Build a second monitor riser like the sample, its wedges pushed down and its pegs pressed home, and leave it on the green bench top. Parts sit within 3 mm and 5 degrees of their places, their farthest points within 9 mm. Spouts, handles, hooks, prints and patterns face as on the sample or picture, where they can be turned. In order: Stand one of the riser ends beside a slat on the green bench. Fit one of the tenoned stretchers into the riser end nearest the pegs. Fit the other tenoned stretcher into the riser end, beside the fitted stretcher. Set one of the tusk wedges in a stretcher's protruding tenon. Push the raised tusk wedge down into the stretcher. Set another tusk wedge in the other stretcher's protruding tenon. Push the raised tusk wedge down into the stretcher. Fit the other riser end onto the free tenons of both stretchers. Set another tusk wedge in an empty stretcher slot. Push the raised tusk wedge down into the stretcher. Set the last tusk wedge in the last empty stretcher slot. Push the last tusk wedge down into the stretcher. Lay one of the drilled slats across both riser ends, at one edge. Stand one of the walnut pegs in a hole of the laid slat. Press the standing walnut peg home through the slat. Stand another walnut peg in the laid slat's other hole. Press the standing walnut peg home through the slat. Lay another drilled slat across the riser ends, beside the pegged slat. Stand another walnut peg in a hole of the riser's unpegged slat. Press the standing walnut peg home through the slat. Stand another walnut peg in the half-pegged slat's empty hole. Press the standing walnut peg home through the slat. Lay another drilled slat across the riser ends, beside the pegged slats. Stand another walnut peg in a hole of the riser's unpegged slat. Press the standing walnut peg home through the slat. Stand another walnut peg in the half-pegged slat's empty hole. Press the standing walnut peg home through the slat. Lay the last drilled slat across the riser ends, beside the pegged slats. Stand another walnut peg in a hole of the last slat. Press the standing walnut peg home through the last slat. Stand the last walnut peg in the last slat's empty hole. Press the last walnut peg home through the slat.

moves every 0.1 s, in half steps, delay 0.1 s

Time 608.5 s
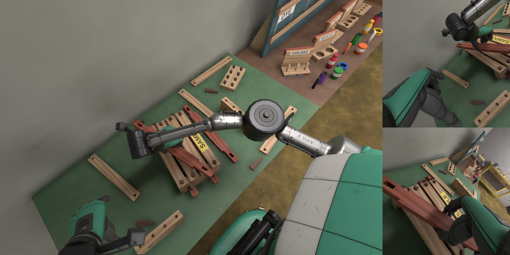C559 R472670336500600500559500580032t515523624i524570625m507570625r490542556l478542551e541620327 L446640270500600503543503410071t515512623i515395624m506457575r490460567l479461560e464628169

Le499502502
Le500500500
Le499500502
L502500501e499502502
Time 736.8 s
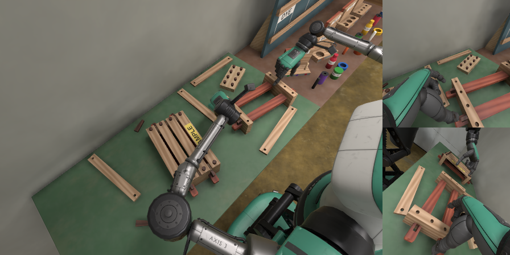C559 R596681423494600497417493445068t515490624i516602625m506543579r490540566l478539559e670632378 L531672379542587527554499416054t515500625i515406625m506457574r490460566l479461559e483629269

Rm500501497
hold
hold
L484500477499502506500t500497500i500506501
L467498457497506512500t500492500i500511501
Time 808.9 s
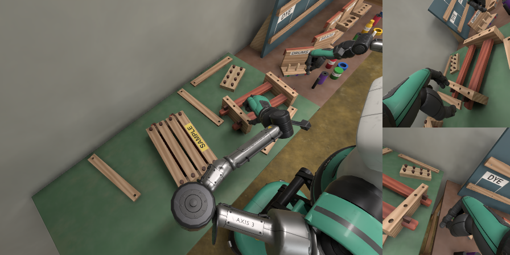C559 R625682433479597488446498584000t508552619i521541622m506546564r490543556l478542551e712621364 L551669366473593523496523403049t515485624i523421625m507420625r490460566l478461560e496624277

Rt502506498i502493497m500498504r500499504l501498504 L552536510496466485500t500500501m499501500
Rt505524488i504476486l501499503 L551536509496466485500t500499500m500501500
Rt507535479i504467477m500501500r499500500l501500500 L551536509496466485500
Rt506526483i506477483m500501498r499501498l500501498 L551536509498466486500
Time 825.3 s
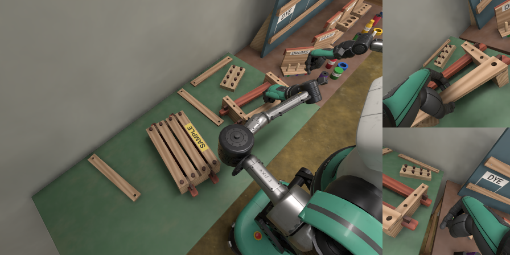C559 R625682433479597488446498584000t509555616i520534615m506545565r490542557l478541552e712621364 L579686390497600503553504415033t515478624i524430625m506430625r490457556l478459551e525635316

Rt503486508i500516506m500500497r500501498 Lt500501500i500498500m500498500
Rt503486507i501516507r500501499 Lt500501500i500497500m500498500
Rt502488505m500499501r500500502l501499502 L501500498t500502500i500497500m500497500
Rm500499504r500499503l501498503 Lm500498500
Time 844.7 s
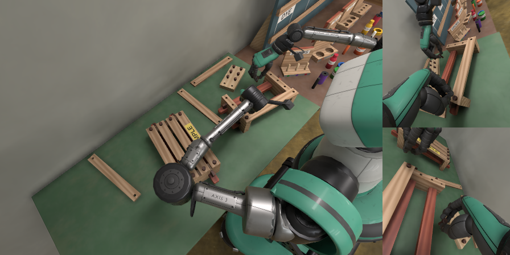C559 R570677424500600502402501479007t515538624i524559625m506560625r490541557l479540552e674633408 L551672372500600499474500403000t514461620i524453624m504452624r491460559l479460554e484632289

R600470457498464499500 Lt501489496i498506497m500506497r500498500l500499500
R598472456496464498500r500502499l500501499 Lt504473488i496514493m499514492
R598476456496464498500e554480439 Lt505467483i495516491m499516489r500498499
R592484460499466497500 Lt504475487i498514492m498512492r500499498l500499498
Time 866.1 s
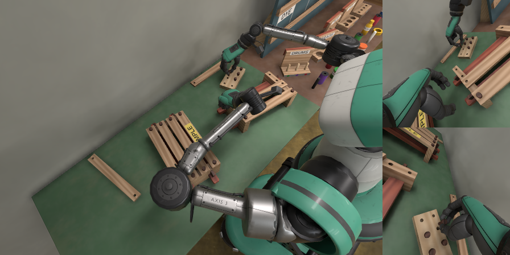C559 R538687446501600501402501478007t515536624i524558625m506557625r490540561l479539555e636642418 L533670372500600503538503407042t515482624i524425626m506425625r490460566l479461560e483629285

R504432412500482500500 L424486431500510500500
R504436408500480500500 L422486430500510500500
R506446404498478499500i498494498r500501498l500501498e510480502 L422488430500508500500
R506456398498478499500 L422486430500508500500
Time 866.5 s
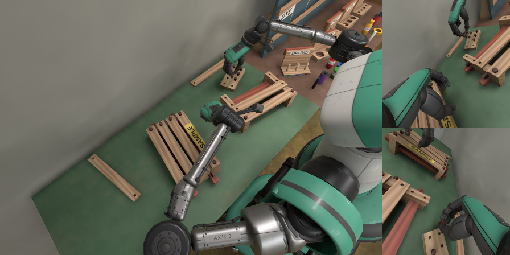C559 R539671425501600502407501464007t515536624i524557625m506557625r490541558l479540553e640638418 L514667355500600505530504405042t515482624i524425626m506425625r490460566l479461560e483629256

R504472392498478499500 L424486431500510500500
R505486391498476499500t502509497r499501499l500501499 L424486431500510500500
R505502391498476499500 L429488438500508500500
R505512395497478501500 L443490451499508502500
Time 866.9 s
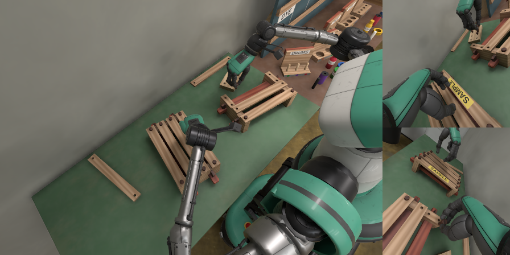C559 R540666402501600502414502448007t515536624i524558625m506557625r490542556l478542551e641636419 L497664340500600505523505403042t515482624i524425626m506425625r490460566l479461560e491629233

R503528420497484501500 L462494468
R502544457498490499500e498510499 L484498486500502500500
R502542486
R501520498
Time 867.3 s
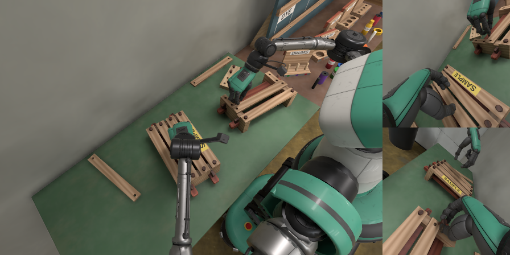C559 R540673387501600501420502440007t516536624i524558625m506557625r490542556l478542551e639638419 L490663335500600505520505402042t515482624i524425626m506425625r490460566l479461560e497629225

hold
hold
R501506498
R501514498498500499500
R501514498
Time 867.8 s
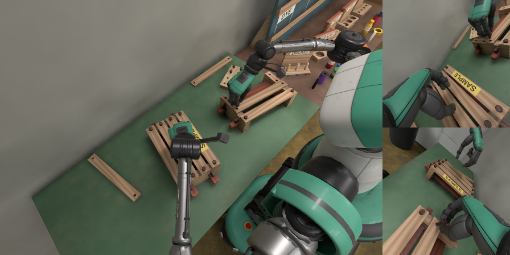C559 R540675387501600501420501440007t516536624i524558625m506557625r490542556l478542551e639639418 L490663335500600505520505402042t515482624i524425626m506425625r490460566l479461560e496629225

R500512500
R500510500
R500510500
R502506495
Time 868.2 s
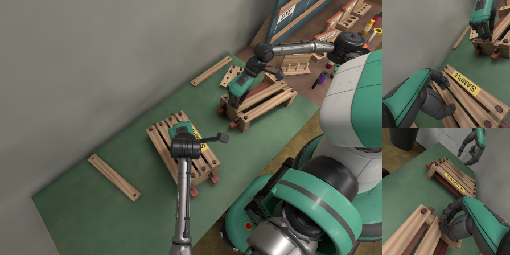C559 R540678387501600500420501439007t516536624i524558625m506557625r490542556l478542551e639640418 L490663335500600505520505402042t515482624i524425626m506425625r490460566l479461560e496629225

R507502490
R509498489
R508498488
R503502493
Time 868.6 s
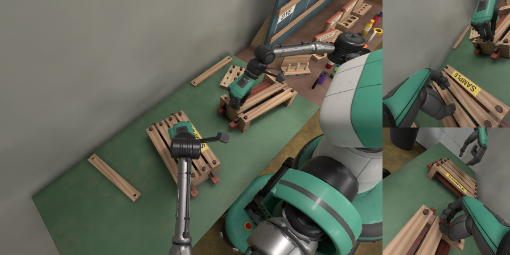C559 R541679386501600500420501440007t516536624i524558625m506557625r490542556l478542551e640640418 L490663335500600505520505402042t515482624i524425626m506425625r490460566l479461560e496629225

R501504498
hold
R500500500
hold
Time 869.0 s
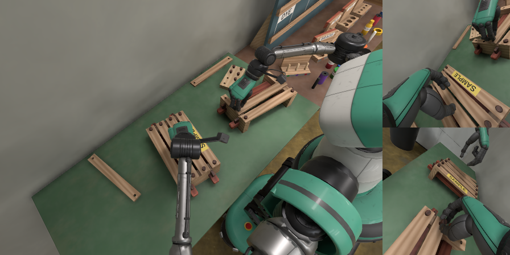C559 R542680385501600500420501440007t516536624i524558625m506557625r490542556l478542551e641640418 L490663335500600505520505402042t515482624i524425626m506425625r490460566l479461560e496629225

hold
Rt500505499i499497499m500498499
Rt501500500i500499500m500499500
Rt500499500i500501500m500501500
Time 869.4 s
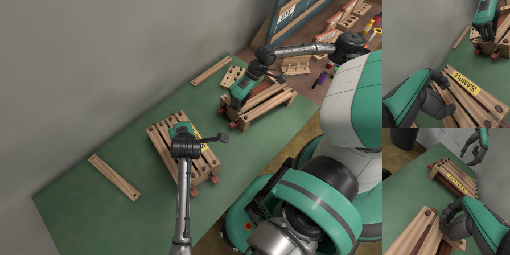C559 R542680385501600500420501440007t516535624i524558625m506557625r490542556l478542551e641641418 L490663335500600505520505402042t515482624i524425626m506425625r490460566l479461560e496629225

Rt500499500i500502500m500502500
Rt500499500i500502500m500503500
hold
hold
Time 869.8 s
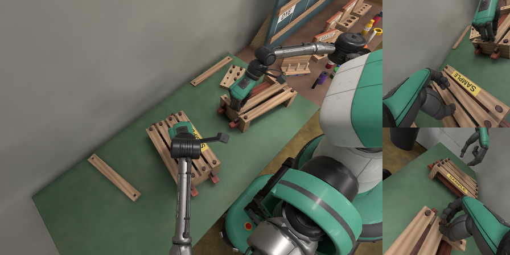C559 R542680385501600500420501440011t516533624i524560626m506559625r490542556l478542551e640640418 L490663335500600505520505402042t515482624i524425626m506425625r490460566l479461560e496629225

Ri500501500m500501500r500499502l500499501
R500494500t499499500m500502500r500499504l500498504
R501486498r501497505l501497504
R501482498r500499506l501499505
R501482498
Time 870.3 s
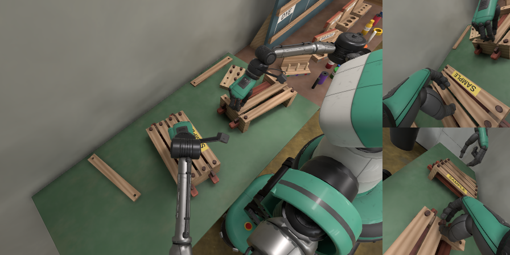C559 R542678385501600500420501440014t515533624i524561626m506561625r490541559l478540554e640640418 L490663335500600505520505402042t515482624i524425626m506425625r490460566l479461560e496629225

R500484500502498501500t500505500i500494500m500496500r500500505l501500505
R500490500
Ri500494499m500496500r500500502
R500500500t500504500i500493499m500495500
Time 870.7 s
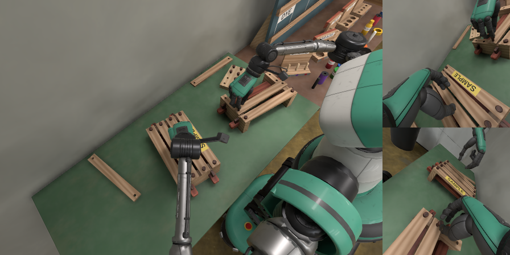C559 R542675384501600501421501439008t515536624i524557626m506559625r490540565l479539559e640639418 L490663335500600505520505402042t515482624i524425626m506425625r490460566l479461560e496629225

R500504500t500504500i500495500
R500506500t500504500m500495500
R500508500t500504500m500495500
R500510500t500505499i499497499m500498499l500500499
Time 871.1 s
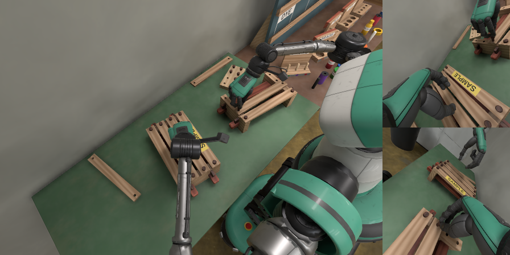C559 R542676384501600501421501439000t515540624i524551626m506554625r490540566l479539560e640639418 L490663335500600505520505402042t515482624i524425626m506425625r490460566l479461560e496629225

R503516499t502518493i497491496m500493496r500501498l500500498
R503520499t502523490i496488495m499491495r500500497l500500497
R500524500t502514494i498491497m500494497r500500497
R500524500t501507497i499494498m500498499r500500497l501500497
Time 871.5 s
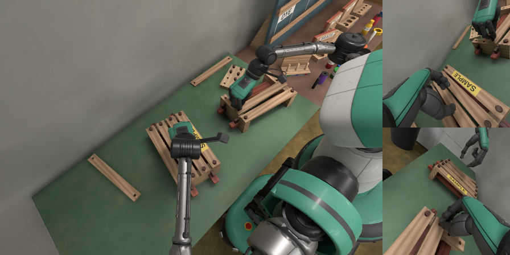C559 R542679384501600501421501439000t515544624i523550625m506550624r490541564l479539558e640641418 L490663335500600505520505402042t515482624i524425626m506425625r490460566l479461560e496629225

R500524500t501505498i499495498m500499500l500501498
R500522500r500501499
R502524501t501507498l500500501
Rt501508497i499495498m500499500
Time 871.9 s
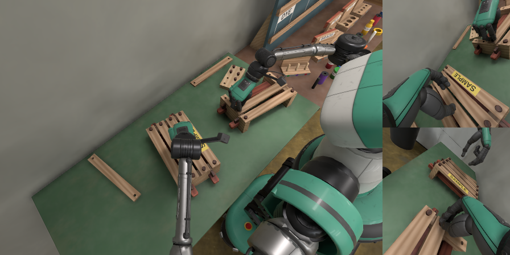C559 R542681384500600501421501439000t515542624i524549625m506549623r490540561l479540555e641642418 L491663335500600505520505402042t515482624i524425626m506425625r490460566l479461560e496629225

Rt502509497
Rt502510497i498494498m500498500
R500524500t502511497l500500499
R500514500t502512496i497493498m500497500
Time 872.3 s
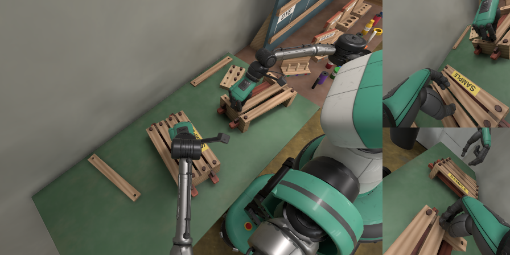C559 R542681385500600502421501439000t515543623i524549625m506549623r490541562l479540556e641642418 L491663335500600505520505402042t515482624i524425626m506425625r490460566l479461560e496629225

R500496500t502513495i498492497m500497499
R499478508498502499500t502510496i499494498m500499500e504488502
R500466520497504501500t501500499i500504500m500506501r500500502l501500502e504478502
R505470542500510500500t500488500i500513500m500514501r500499503l500500502e515484500
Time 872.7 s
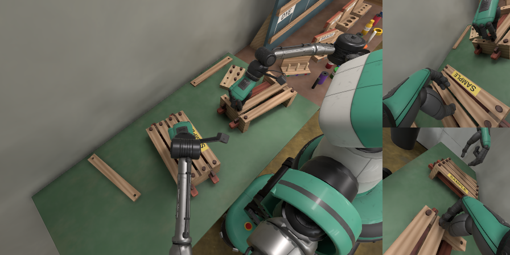C559 R542679385501600501420501439000t515543624i524548625m506549624r490541562l478540556e641641418 L490664335500600505520505402042t515482624i524425626m506425625r490460566l479461560e496629225

R510488570500516500500t500484501i500516501m500516501r500499503e525494498
R511502593500520500500i500510499r500500502l500500502e530496496
R511510599500520500500i500508500r500500502
R511514599500520500500
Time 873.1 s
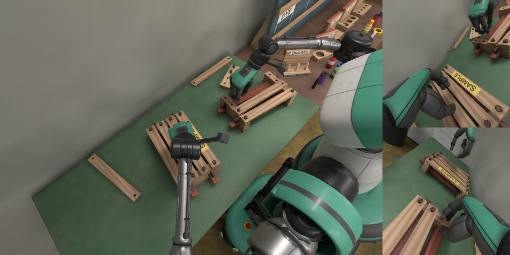C559 R544676399501600500414501448019t515530624i524562626m506565625r490540565l478540558e645638418 L490663335500600505520505402042t515482624i524425626m506425625r490460566l479461560e496629225

R510522596500522500500i500503500
R510526594500522500500l500500501
R511532593503520499500
R511536593503520499500
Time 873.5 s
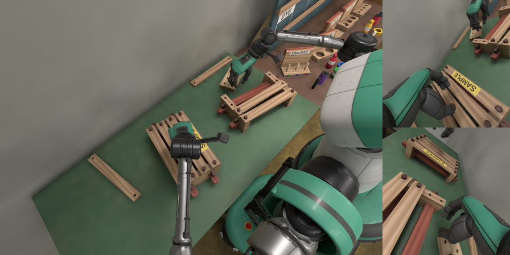C559 R545679418500600500408500461024t515527625i524565626m506566625r490540566l478540559e649639417 L490663335500600505520505402042t515482624i524425626m506425625r490460566l479461560e497629225

R509538592502520501500
R510536581500518500500
R508528565500514500500e493502501
R504518541502508501500
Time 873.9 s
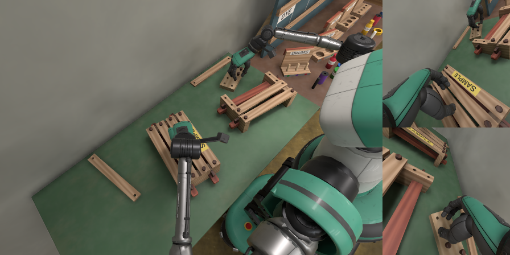C559 R548687438501600500403501475024t515527625i524566626m506566625r490540566l478540560e648642417 L490663335500600505520505402042t515482624i524425626m506425625r490460566l479461560e496629225

R502506516
R501500503
hold
hold
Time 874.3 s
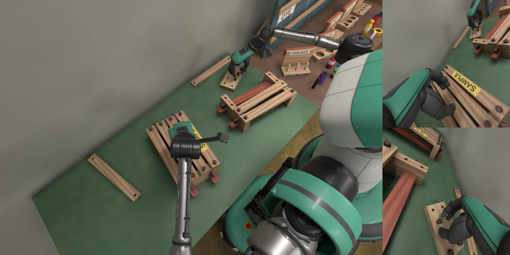C559 R549691445500600500402500480024t515527625i524566626m506566625r490540566l478540560e647642417 L490663335500600505520505402042t515482624i524425626m506425625r490460566l479461560e496629225

R493512497500502500500
R486526496
R488532497
R495530498t500504500i500497500m500498500
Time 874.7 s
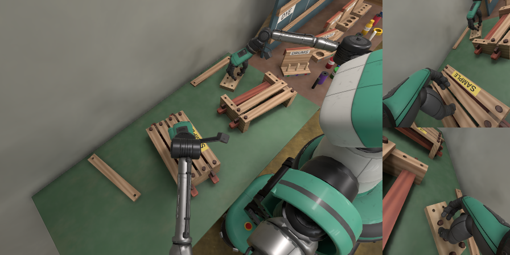C559 R547693445500600500402500481024t515527625i524566626m506566625r490540566l478540560e646643417 L490663335500600505520505402042t515482624i524425626m506425625r490460566l479461560e496629225

R498522499502500501500t500506500i500495500m500496500
R500512500i500494500m500496500
R501506498t500505500i500494500m500495500
Rt500505500i500494500m500495500
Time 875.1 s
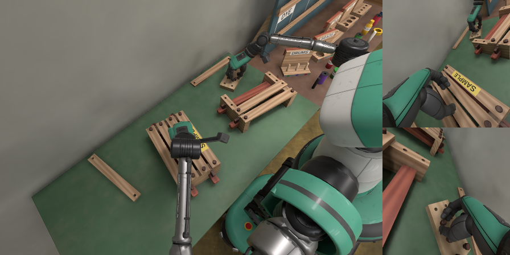C559 R546698445500600501402500481015t515532625i524561626m506563625r490540566l478540560e645645417 L490663335500600505520505402042t515482624i524425626m506425625r490460566l479461560e496629225

Rt500505500i500494500m500495500
Rt500501500i500494500m500495500
Rt500504498i499498499m500499499
Rt501509497i499498498m500498498r500500498l501500498
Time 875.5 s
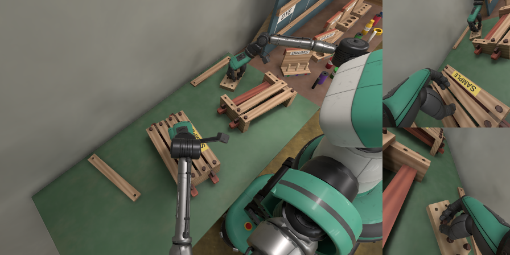C559 R546699445500600501402500481008t515534625i524555626m506559626r490540566l478540560e645645417 L490663335500600505520505402042t515482624i524425626m506425625r490460566l479461560e496629225

Rt501514495i499497497m500496497r500500497
R500494500i499495498l501500497
R500472500t501511497m500494498r500500497
R501446498t500510497r500500497l500500498
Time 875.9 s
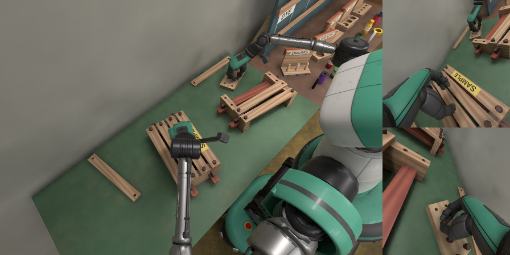C559 R546698445500600501402500481006t516537624i524556625m506560625r490540564l479540558e645645417 L490663335500600505520505402042t515482624i524425626m506425625r490460566l479461560e496629225

R510424493r500500497l500500498
R520410489m500494497r500500497l500500498
R533404486e534462498
R544404480t501510497r500501497l500501498
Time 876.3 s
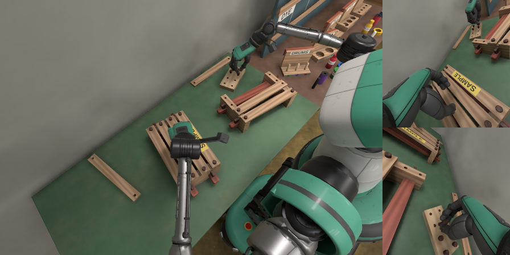C559 R549681443500600501402500481006t515537624i524555625m506560625r491540560l479540555e648640417 L490663335500600505520505402042t515482624i524425626m506425625r490460566l479461560e496629225

R563420471
R580440463
R594466457i499497499m500493497r499501498l500501498
R599486455
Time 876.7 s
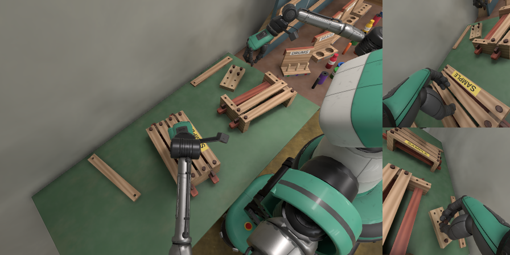C559 R562666437500600501402500481005t516537624i524554625m506560625r491541558l479541553e661634414 L490663335500600505520505402042t515482624i524425626m506425625r490460566l479461560e496629225

R602502454
R601510451r500502499
R597516454
R589524459e574478423
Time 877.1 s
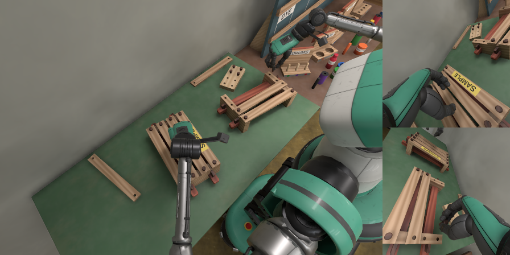C559 R586666426500600501402500481005t516537624i524554625m506560625r490542556l478541551e683629401 L490663335500600505520505402042t515482624i524425626m506425625r490460566l479461560e496629225

R558540473
R525548487
R506534496
R502512501
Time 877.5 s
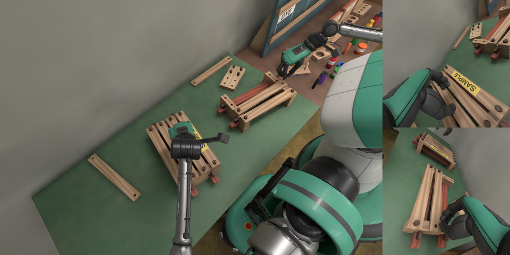C559 R596674421500600501402500481005t516537624i524554625m506560625r490543556l478541551e693626389 L491663335500600505520505402042t515482624i524425626m506425625r490460566l479461560e496629225

hold
hold
R503508499498500504500
R504518500496500505500
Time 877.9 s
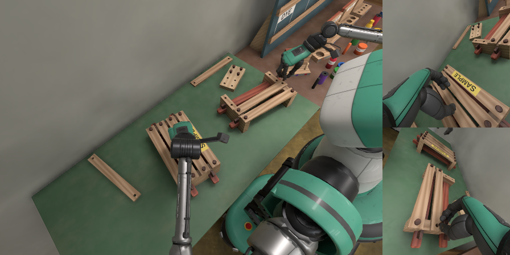C559 R596675421500600501402500481005t516537624i524554625m506560625r490543556l478541551e693625389 L490663335500600505520505402042t515482624i524425626m506425625r490460566l479461560e496629225

R504518500
R500512500499500502500
R498510499
R501510498
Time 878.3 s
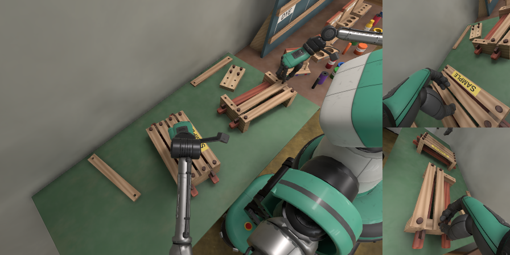C559 R597678421497600499402497481005t516537624i524554625m506560625r490543556l478541551e694625388 L490663335500600505520505402042t515482624i524425626m506425625r490460566l479461560e496629225

R504506495
R507502490
R508500486
R508500486
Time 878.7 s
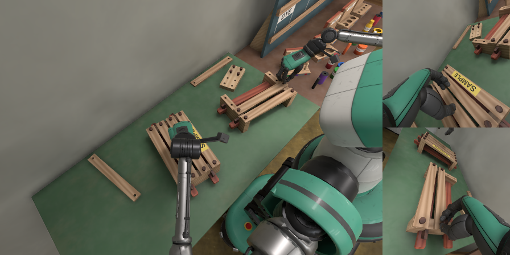C559 R598679419497600499402497481005t516537624i524554625m506560625r490543556l478541551e695625387 L490663335500600505520505402042t515482624i524425626m506425625r490460566l479461560e496629225

R506502492
R501504498t499509497i499498499m499492496
hold
R500502500
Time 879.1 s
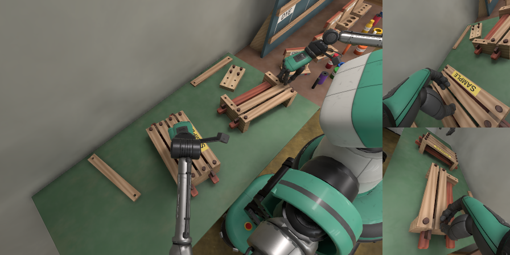C559 R598680418497600499402497481005t515537624i523554625m506560625r490543556l478541551e696624386 L490663335500600505520505402042t515482624i524425626m506425625r490460566l479461560e496629225

hold
hold
Rt500507498i500499500m500494498
Rt500502499m500498499
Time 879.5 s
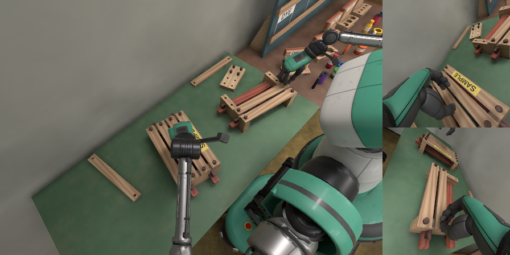C559 R599680418497600499402497481005t515537624i523554625m505560625r490543556l478541551e696624386 L490663335500600505520505402042t515482624i524425626m506425625r490460566l479461560e496629225

R500498500t500499500i500501500m500501500
Rt500499500i500501500m500501500
Rt500498500i500502500m500502500
Rt500498500i500503500m500502500
